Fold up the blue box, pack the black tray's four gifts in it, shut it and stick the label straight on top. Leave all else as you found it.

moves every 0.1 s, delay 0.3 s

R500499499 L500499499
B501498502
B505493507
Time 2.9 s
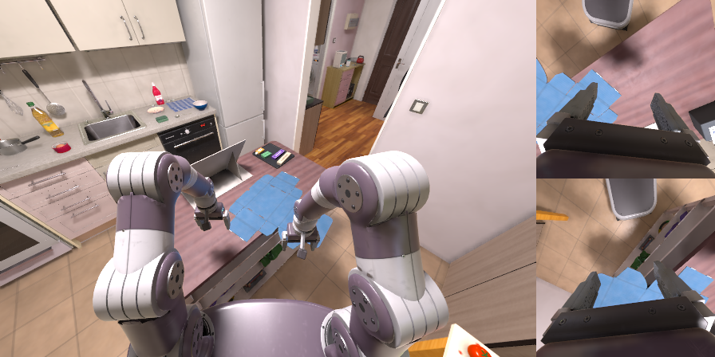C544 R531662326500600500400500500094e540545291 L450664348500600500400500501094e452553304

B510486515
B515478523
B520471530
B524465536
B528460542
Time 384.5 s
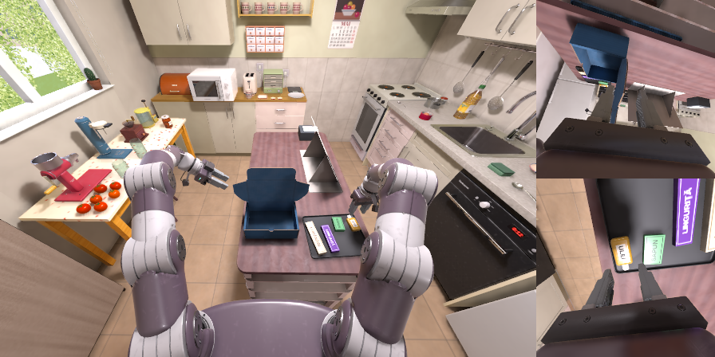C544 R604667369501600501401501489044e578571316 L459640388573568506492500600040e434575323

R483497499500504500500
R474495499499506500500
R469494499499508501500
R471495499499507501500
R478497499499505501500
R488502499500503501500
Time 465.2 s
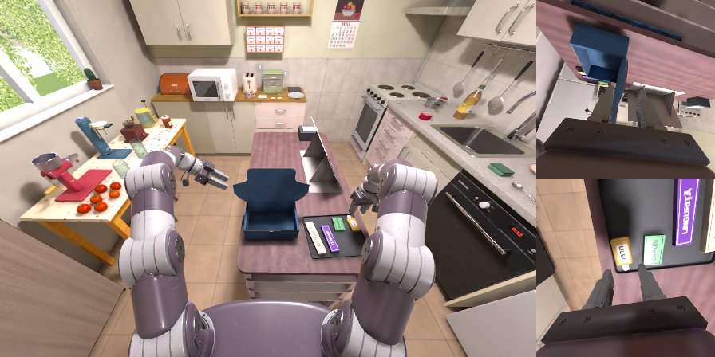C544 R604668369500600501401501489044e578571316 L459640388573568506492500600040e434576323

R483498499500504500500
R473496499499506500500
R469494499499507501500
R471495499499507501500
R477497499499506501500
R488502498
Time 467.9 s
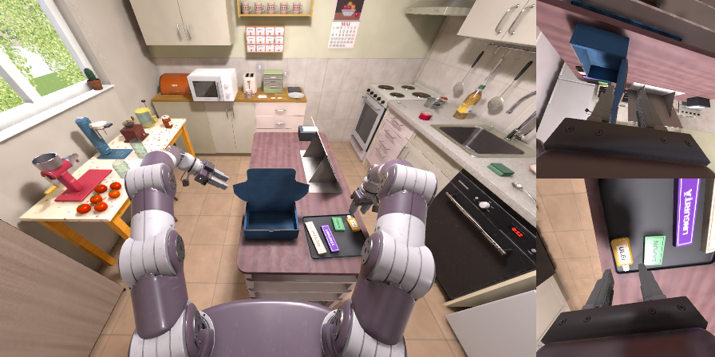C544 R604668368501600501401501489044e578571316 L459640388573568506492500600040e434576323

R471495499499507501500
R477497499499505501500
R488501499500503500500
R496505499
R500504499
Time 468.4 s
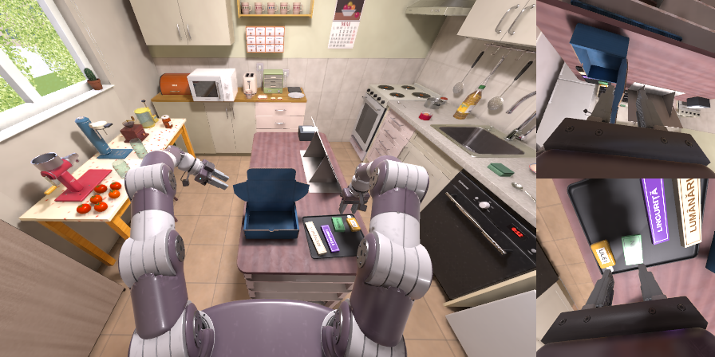C544 R591666369500600500400500500044e571568316 L459640388573568506492500600040e434576323

R500501499
hold
hold
R508498499500498500500
R517497499500496500500
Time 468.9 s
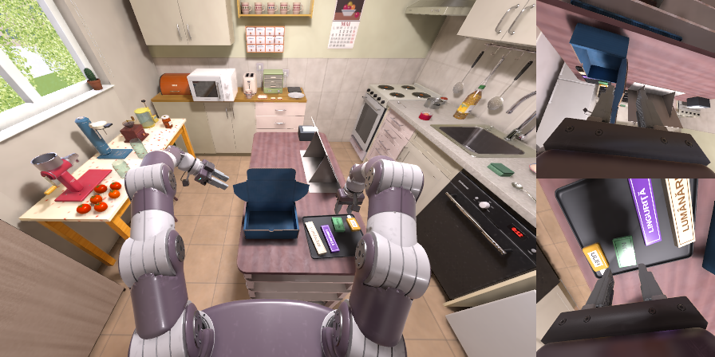C544 R588668369500600500400500503044e569568316 L459640388573568506492500600040e434576323

R526497499501494500500
R531496499501493500500
R529496499501493499500
R523497499501494499500
R512501499
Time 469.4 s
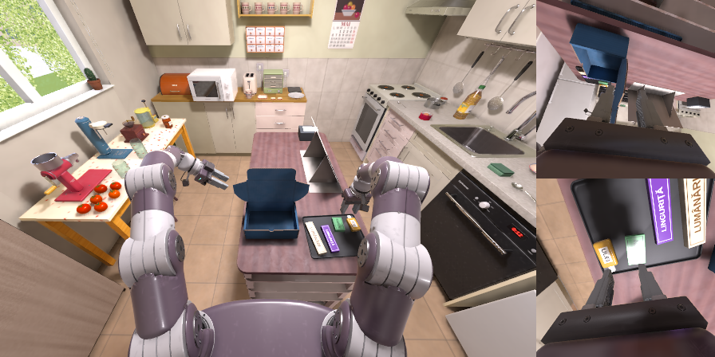C544 R596667369500600501400500496044e573569316 L459640388573568506492500600040e434576323

R504505499
hold
hold
hold
R491498498500502500500
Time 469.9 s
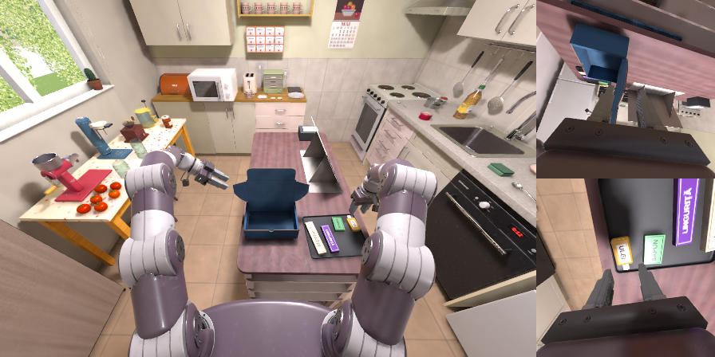C544 R604668369500600501401501489044e578571316 L459640388573568506492500600040e434576323

R482497499500504500500
R473496499499506500500
R469495498499507501500
R471496498499507501500
R477497499499506501500
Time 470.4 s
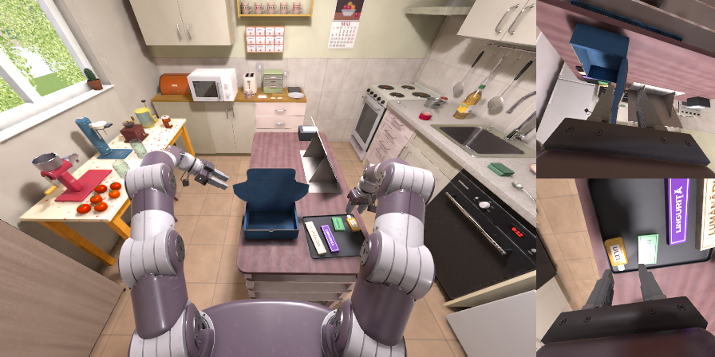C544 R599667369501600501400501493044e576570316 L459640388573568506492500600040e434576323

R488501499
R496505499
R500505499
hold
hold
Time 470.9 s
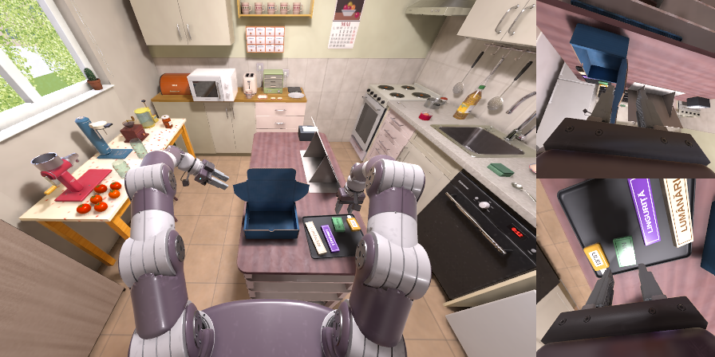C544 R588667369500600499400500503044e569568316 L459640388573568506492500600040e434576323

hold
R508498499501498500500
R517497499501496500500
R526496499501494499500
R531495499501493499500
R528495499501493499500
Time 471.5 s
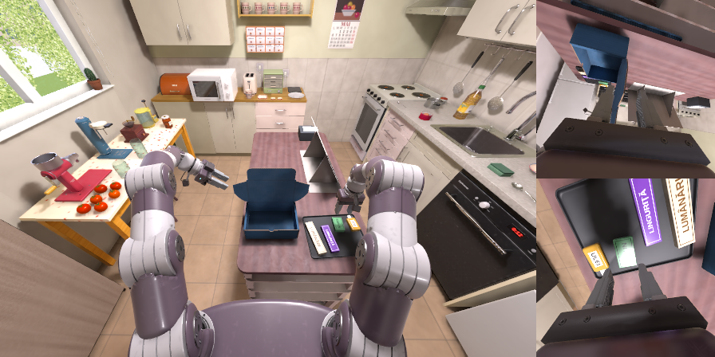C544 R589668369500600500400500501044e570568316 L459640388573568506492500600040e434576323

R522497499501494499500
R512502499
R504505500
R500504499500500500500
hold
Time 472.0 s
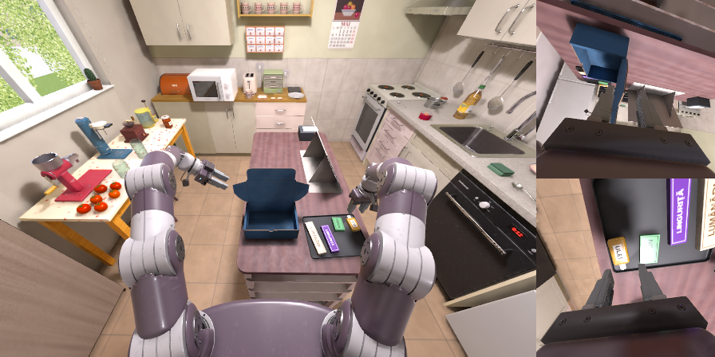C544 R603666368500600501401501490044e577570315 L459640388573568506492500600040e434576323

hold
hold
R491498499500502500500
R482497499500504500500
R473495499499506500500
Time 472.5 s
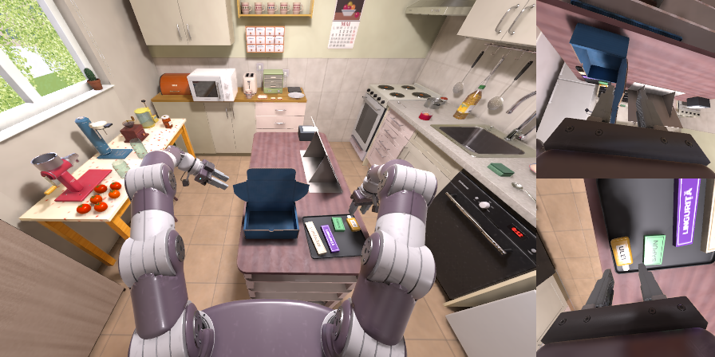C544 R604668369500600501401501489044e578572316 L459640388573568506492500600040e434576323

R469495498499508501500
R471495499499507501500
R477497499499505501500
R487501499
R496505499500501500500
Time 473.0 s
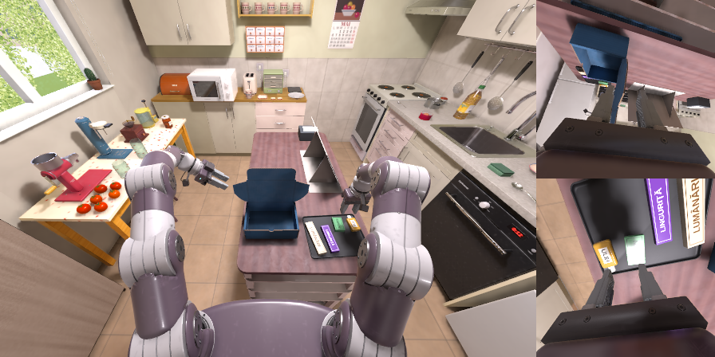C544 R592667369500600500400500499044e572569315 L459640388573568506492500600040e434576323

R500505499
hold
hold
hold
R508498499500498500500
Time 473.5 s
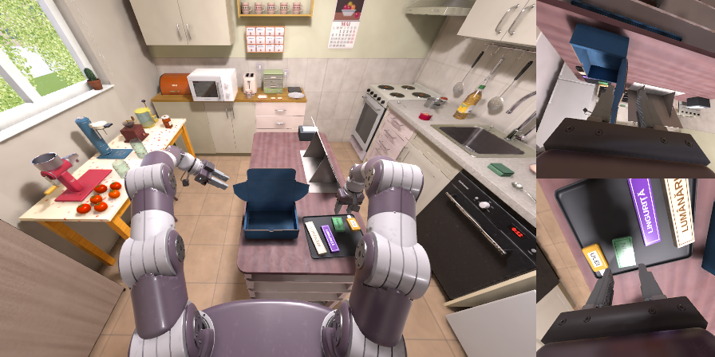C544 R588668369500600500400500503044e569568316 L459640388573568506492500600040e434576323

R517497499501496500500
R526496498501494500500
R531495499501493499500
R529495499501493499500
R523497499501494500500
R512502499
